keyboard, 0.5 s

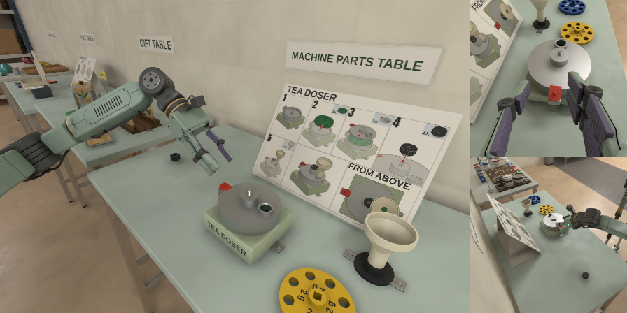R -41 283 489, 63 63 -46, -60 2 -80, 51. Camera 425, -1 49 87, 100 1 0

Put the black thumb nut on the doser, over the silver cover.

> a56 f8 w66 q19
